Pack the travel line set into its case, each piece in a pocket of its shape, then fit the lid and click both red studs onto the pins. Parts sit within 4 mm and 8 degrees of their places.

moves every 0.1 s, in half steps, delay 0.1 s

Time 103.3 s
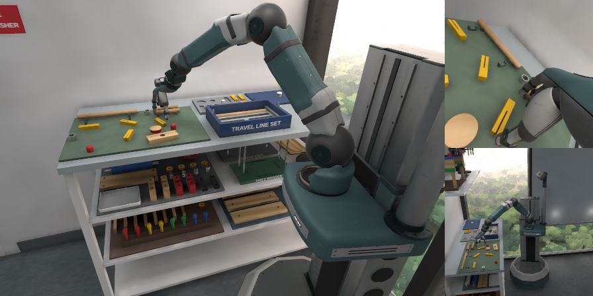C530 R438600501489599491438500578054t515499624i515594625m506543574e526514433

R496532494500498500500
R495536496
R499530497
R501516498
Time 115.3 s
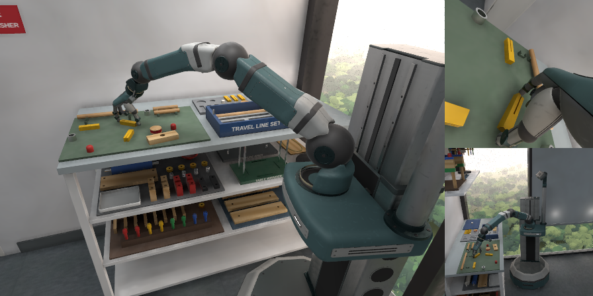C530 R405608498505599516406499534052t515501624i515592625m506544574e504537437

Rt500502500i500499500
Rt500505501i500495501m500500499
Rt501506501i501493501m500500497
hold
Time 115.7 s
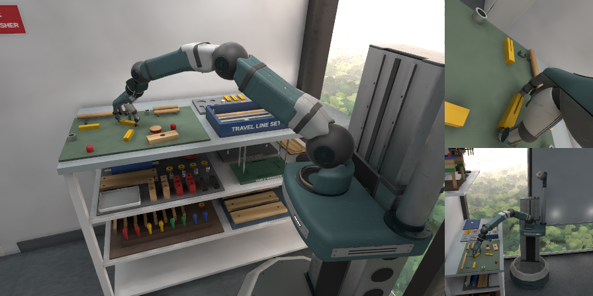C530 R405608498505599516406499534047t515505624i515589625m506544574e504537437

Rt500506500m500500497
Ri500494500m500500497
Rm500500497
hold
R500502500496506501500m500500497
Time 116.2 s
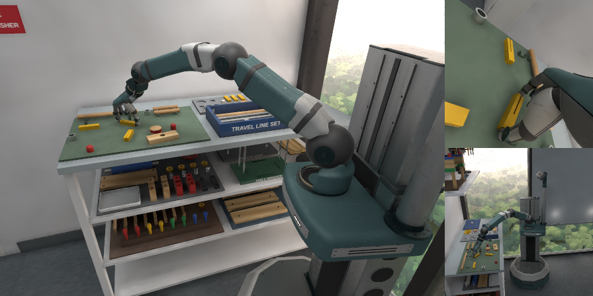C530 R405608498505599516406499534046t515505624i515588626m506544569e504537437

R501504503486520504500
R502504505480528508500
R502504505482530511500
R502502505481532512500
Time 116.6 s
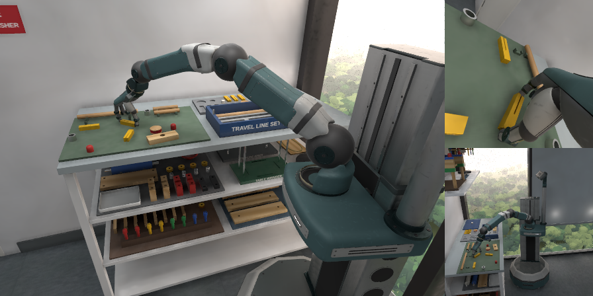C530 R405608498503600507411500546046t514505624i515588626m507544566e504538438

R502502505481532512500
R503502503483530513500
R503498503485528514500
R504482501489520509500
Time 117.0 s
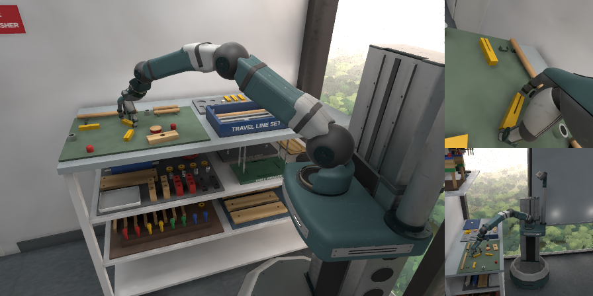C530 R405608498494600493424500565046t514505624i515588626m507544566e505537438

R502456501
R500452500499502502500
R500474500t502506500
hold
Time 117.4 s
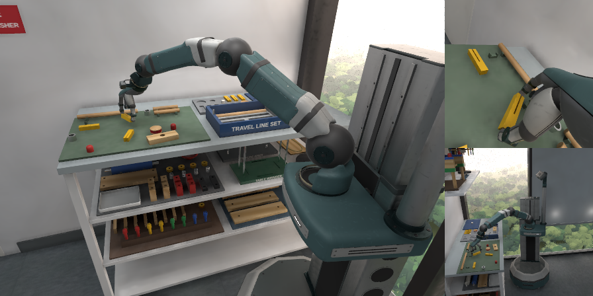C530 R406601498489599489430500572046t514505624i515588626m507544566e507534438

hold
hold
R525482513500502500500t500508500i500492500m500500499
R552468528501506498500m500501498
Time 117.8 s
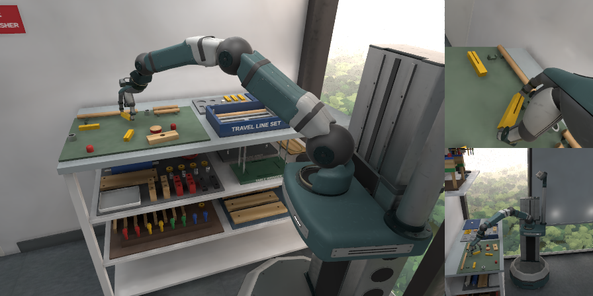C530 R406600498488599489430500572046t516505624i515588626m507544566e507534438

R574470542501510498500t499509500
R589488549501512498500m500501498
R596496554501514498500
R598498555501514498500
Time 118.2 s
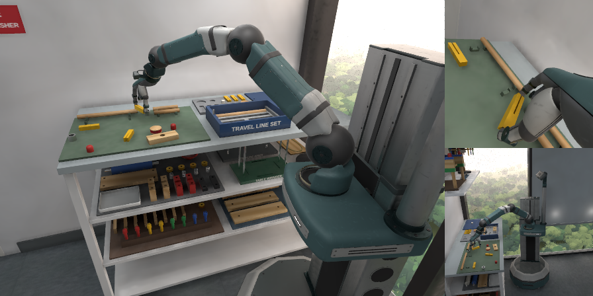C530 R420595507489599490435500576046t515505624i515588625m507545564e516525438

R598500555501514498500
R599500555501514498500
R599500557501514498500
R599500557501514498500
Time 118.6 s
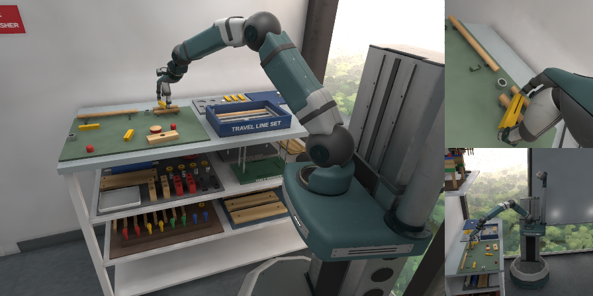C530 R441595518489599492444500583046t515505624i515588625m507545563e526518440

R599500555501516498500
R599500555501516498500
R599498557501516496500
R599500557501516496500
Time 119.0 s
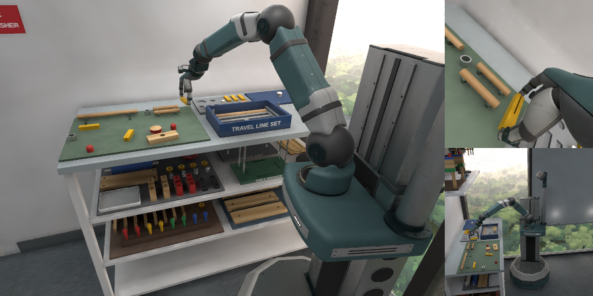C530 R462595530489599495455500589046t515505624i515588625m507545563e534515442

R599500555501516498500
R600502553501516498500
R596510552501514498500
R585520548501514498500
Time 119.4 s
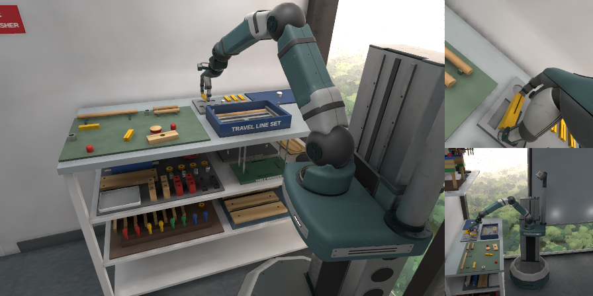C530 R483595542490599496466500594046t515505624i515588625m507545563e541514445

R555534531501508498500
R523544512
R508540503
R504528501
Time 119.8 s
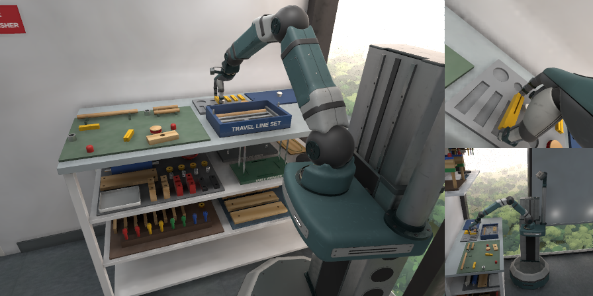C530 R495602549491600497472500596046t515505624i515588625m507545563e544516449

R502514501
hold
hold
R498502499
R498504499499502502500
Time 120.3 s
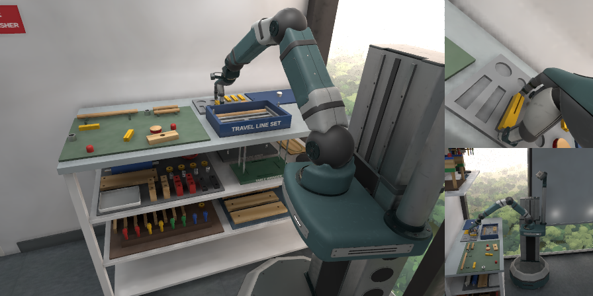C530 R495606549491600497472500596046t515505624i515588625m507545563e544517450

R498506499
R500506500
hold
R502502501
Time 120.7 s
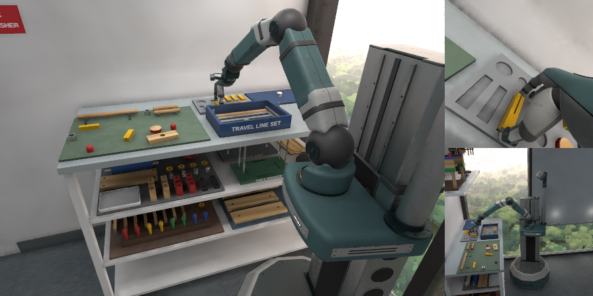C530 R495607549490599497473500596046t515505624i515588625m507545563e543518450

hold
hold
hold
R503500499
Rt500506500i501494500
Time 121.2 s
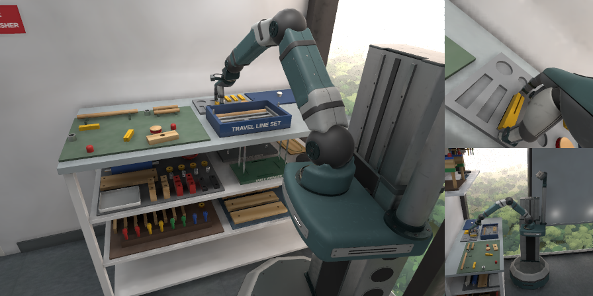C530 R495608549490599497473500596046t515505624i515588625m507545563e543518450

Rt500502500i500498500
Rt500499500i500501500
Rt500497500i500503500
hold
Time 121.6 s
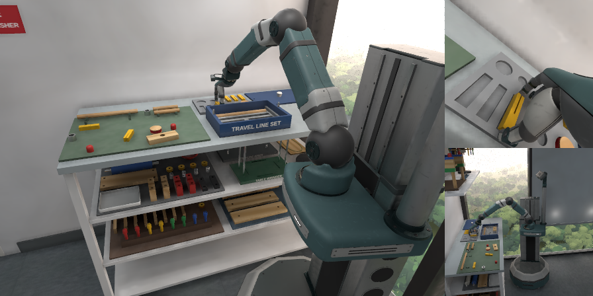C530 R496608549490600497473500596048t515504624i515589625m507545563e544518450

hold
R500498500t500499500m500499504
R500486500m500500506
R500470500m500500506
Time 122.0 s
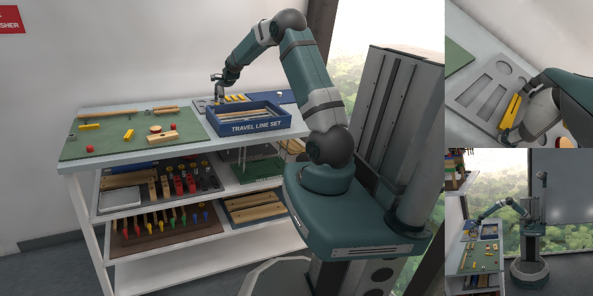C530 R496607549490600497473500596050t515502624i515591625m507545565e544518450

R500458500m500500506
R500456500m500499505
R500472500498500499500
R500490500
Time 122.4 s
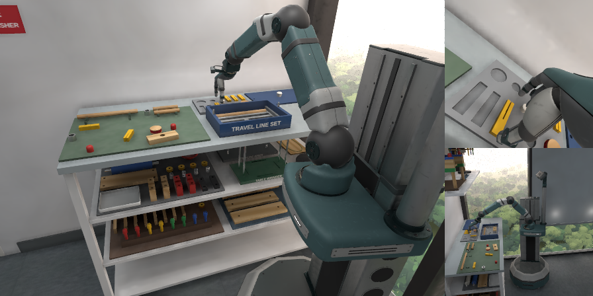C530 R496599549490600497473500596050t515502624i515591625m507544573e545515448

hold
Rm500500501
B501500501
B507500511
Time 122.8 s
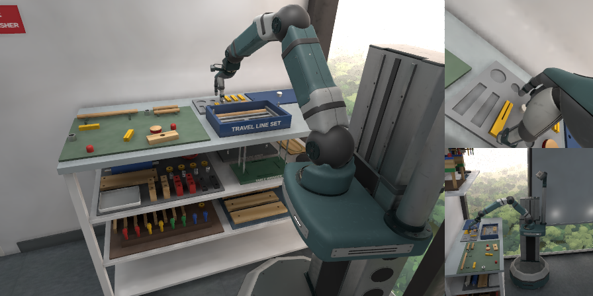C530 R496598549491600497473501596050t515502624i515591625m507544574e545515448

B518500527
R495500496 B529501541
B536501547
R500500500 B538501548
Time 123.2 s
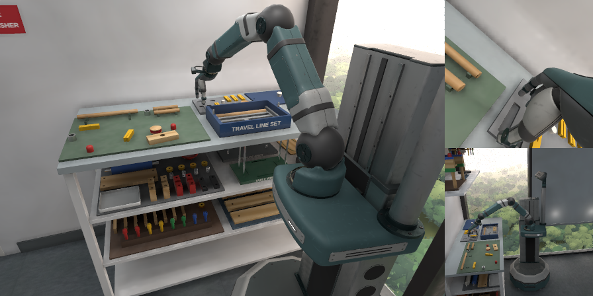C530 R470598537491599495462501593050t515502624i515591625m507544574e533515443

B534501544
B524500533
B512500515
R505498503 B507499503
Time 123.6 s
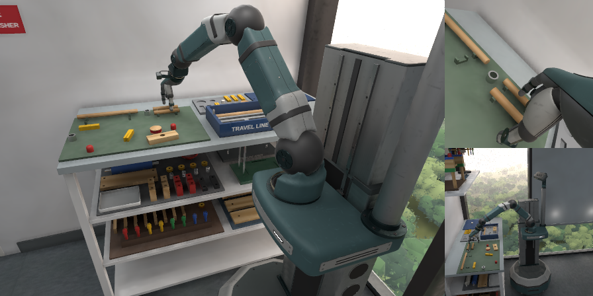C530 R441598520492600495451501587050t515502624i515591625m507544574e513515434

B515499501
B530499501
B543499499
B553499497
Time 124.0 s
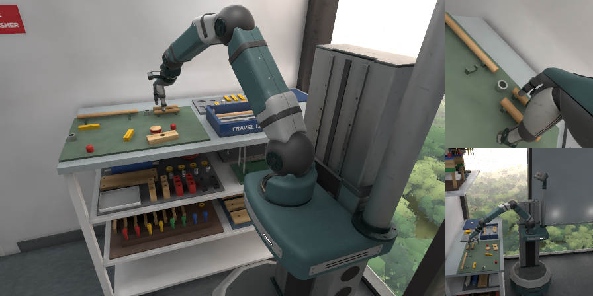C530 R432598517492599495451501587050t515502624i515591625m507544574e506515431

B557499497
B558499498
B555499499
B547499500
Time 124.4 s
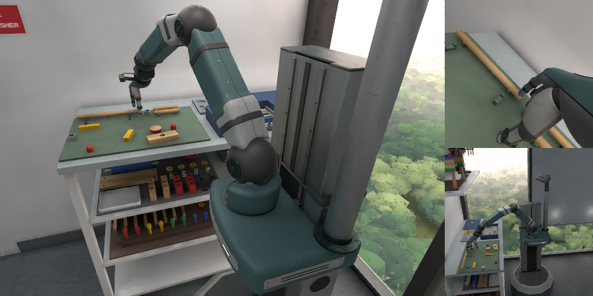C530 R409598510492600495451501587050t515502624i515591625m507544574e483515424

B536499500
B523499501
hold
hold
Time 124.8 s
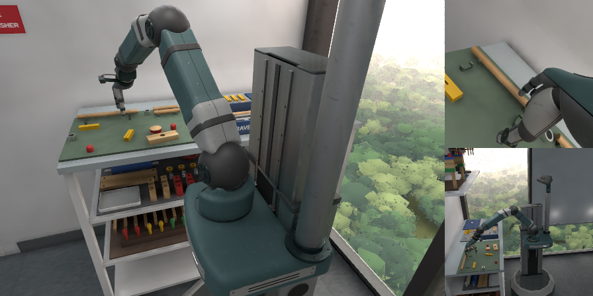C530 R396598507492600495452501588050t515502624i515591625m507544574e467515420

hold
hold
hold
hold
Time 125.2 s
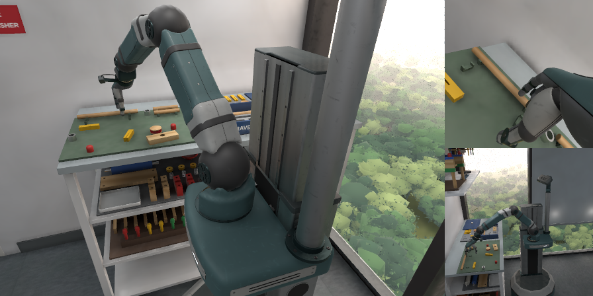C530 R396598507492600495451501587050t515502624i515591625m507544574e467515419

hold
R502500497499502502500t500499500i500501500 B500500500
R512498477499510509500t500497500i500503500
R526498455497518517500
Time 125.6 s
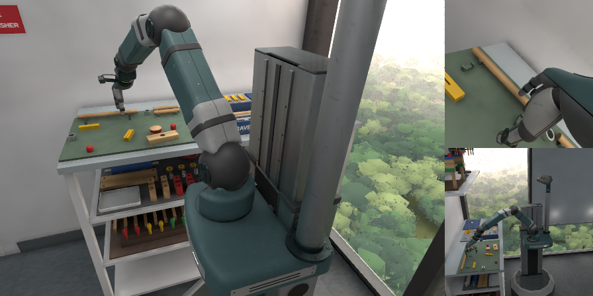C530 R397598506490599494453501588051t515502624i515592625m507544574e467515419

R534496443496522521500
R533498440495524523500
R533498440495524523500
R533498440493524522500
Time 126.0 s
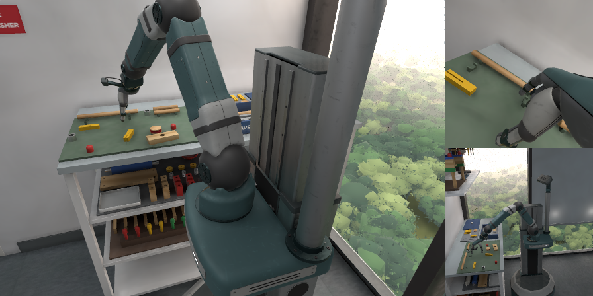C530 R403598494473596495469497595054t515500624i515594625m507544574e474507410

R533500440493522522500
R533502440494522525500
R533504440494522525500
R532506442492520523500
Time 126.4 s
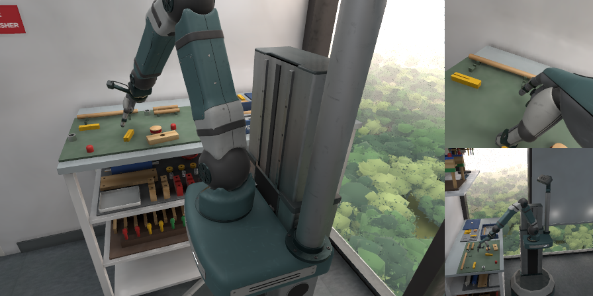C530 R410598481455590497487497599054t515500624i515594625m507544574e482501399

R527514451493516519500
R519520462495512516500
R510514480
R502506494499502502500
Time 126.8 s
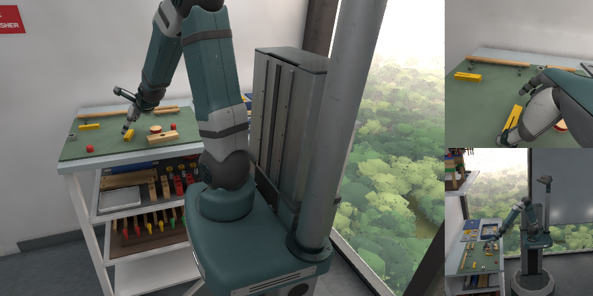C530 R415600471443582499498500600054t515500624i515594625m507544574e487498392

hold
R500500500
R500502500
R500516500
R499532502
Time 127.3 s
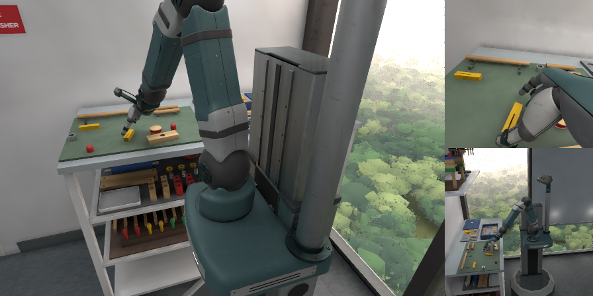C530 R415601471443582499499500600054t515500624i515594625m507544574e487498392

R499534502
R502528501
R502516501
R500506500
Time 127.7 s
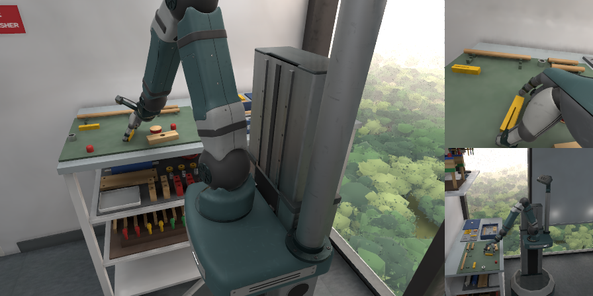C530 R415607471443582499499500600054t515500624i515594625m507544574e484500397

hold
Rt500505500i500495500
hold
Rt500505500i500495500
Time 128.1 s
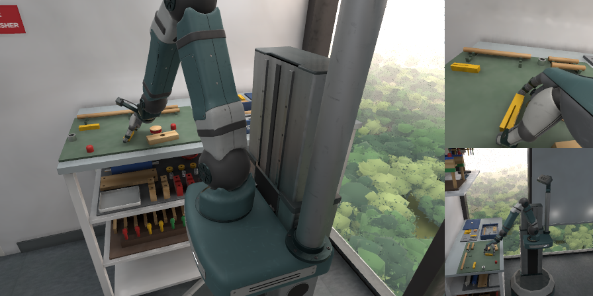C530 R415608471443582499499500600051t515502624i515591625m507544574e483500397

Rt500505500i500495500
Rt500501500i500499500
Rt500504500i500496500m500500499
Rt501506500i501495500m500500497
Ri501494500
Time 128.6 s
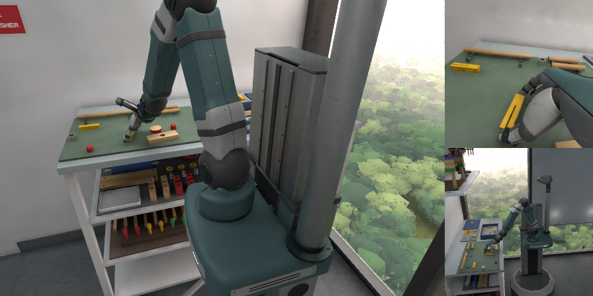C530 R415608471443582499499500600046t515505624i515588625m507544573e483500397

Rt500507500i500494500m500500497
Rm500500497
Rm500500497
R500500500499498497500m500500497
R497498501500490488500
R496498502502482478500
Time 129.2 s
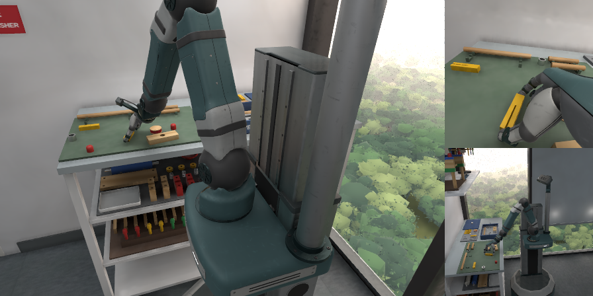C530 R415608471444583499498500600046t515505624i515588625m507544568e483500397

R496500502503478473500
R494500501503476473500
R494500501504474474500
R494500501505474477500
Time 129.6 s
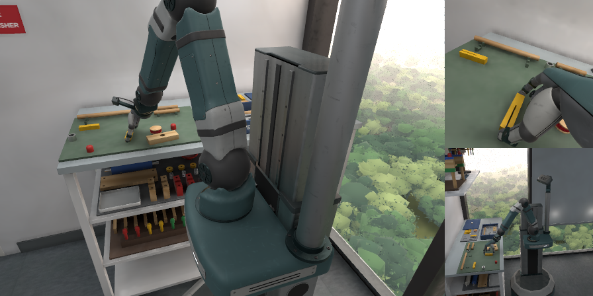C530 R414608471460592493482500598046t515505624i515588625m507544567e483500397

R496500500507474478500
R494500498507472478500
R494500498508472479500
R496500500509472482500
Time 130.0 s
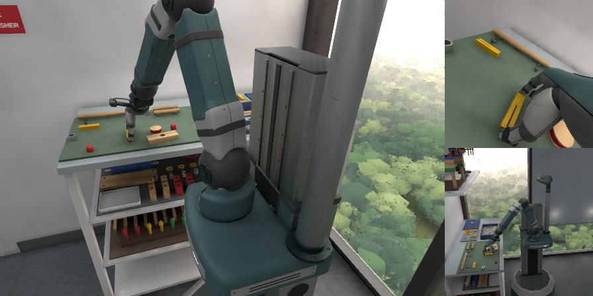C530 R414608471479597491463500593045t515505624i515588625m507544567e482501398

R497500498509472482500
R495500497511470483500
R495500497511470483500
R497500498512472484500
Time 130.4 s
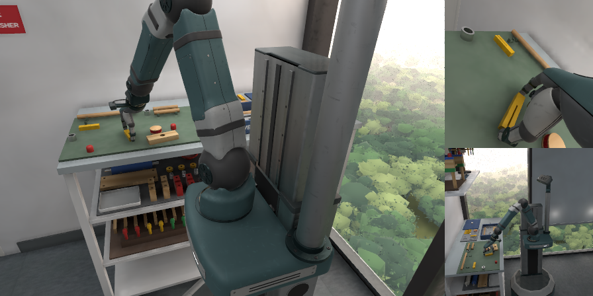C530 R414608471494600496444500583046t515505624i515588625m507544567e481501399

R497500498514472485500
R495500497514470485500
R496500495514470485500
R498500496515472488500
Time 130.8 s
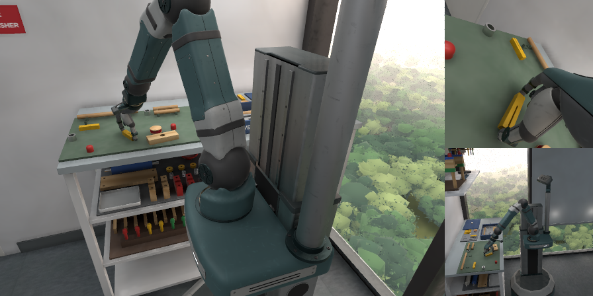C530 R414608471506600506427500568046t515505624i515588625m507544567e480501398

R498498496516474489500
R499490497513478491500
R499468497508488495500
R499452497
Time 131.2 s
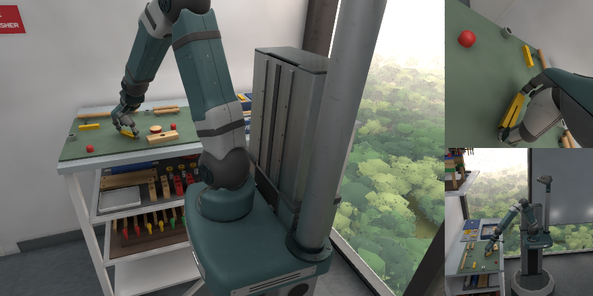C530 R414607471512597519415500552045t515505624i515588625m507544567e480501397

R500464500
hold
R499498502
hold
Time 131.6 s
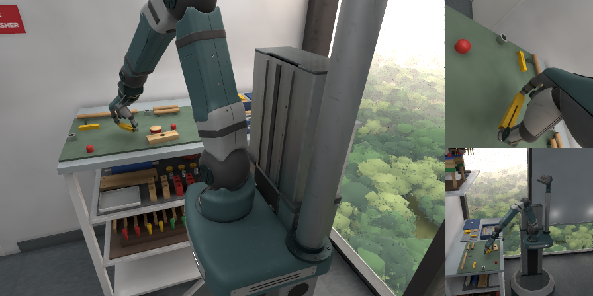C530 R414600471512597521414500551045t515505624i515588625m507544567e483499394

R503496502t499507500i501492500m500500499
R520484520500506500500t499508500i501491500m500500497
R538468541500514500500
R555458556497518501500t501509500m500501497
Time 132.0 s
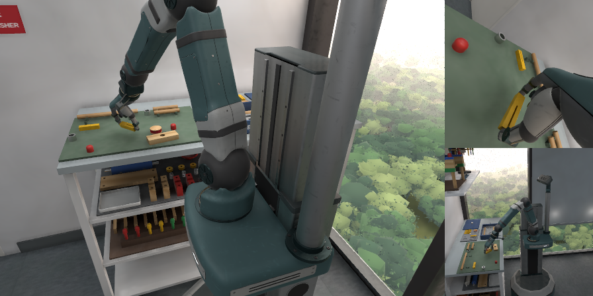C530 R415599473512597520415500553045t514505624i515588625m507544566e484499394

R563454566498522499500
R570460573500522500500
R573468575500524500500
R575478576499524502500
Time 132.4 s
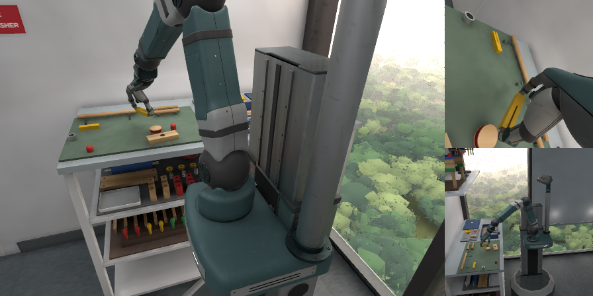C530 R428590486515597517424500565046t514506624i515588625m507545563e488499394

R576488579500524500500
R577496580500522500500
R580498579500522500500
R578500578502522501500
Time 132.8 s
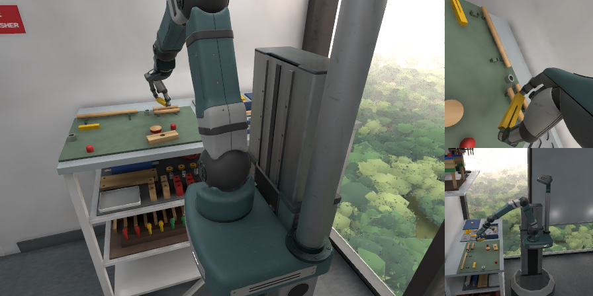C530 R443587502516598513437500577046t514506624i515588625m507545563e489500401

R578500578502520501500
R578500578500520500500
R578500578500520500500
R578502578502518501500
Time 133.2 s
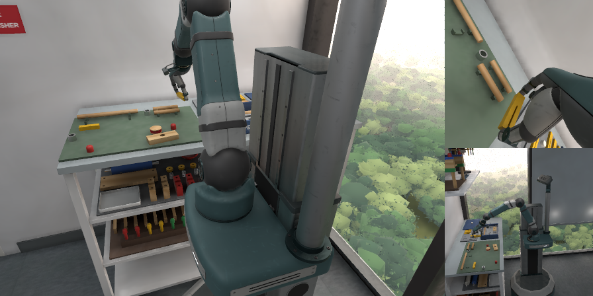C530 R460586519517598510450500586046t514506624i515588625m507545563e490504411

R577504577502518501500
R576512574500518500500
R571526571500516500500
R558548558502512501500
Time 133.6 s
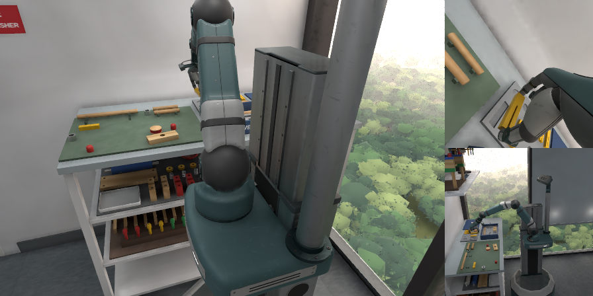C530 R476588536517598507462500593046t514506624i515588625m507545563e493510423

R543566541502508501500
R526564523
R514550511503502499500
R505536503
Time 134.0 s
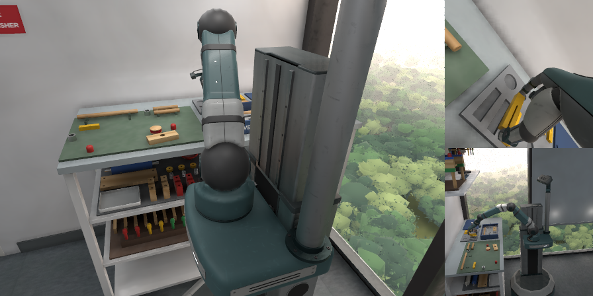C530 R485600545517598506469500595046t514506624i515588625m507545563e495518433

R502526501500500500500
R500514500
hold
hold
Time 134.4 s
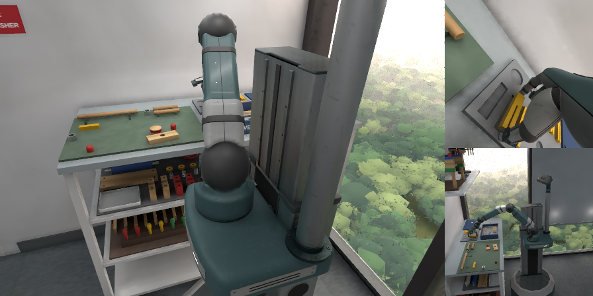C530 R486606546518598506469500595046t514506624i515588625m507545563e495520435

hold
R500502500502502501500
R500506500
R500508500
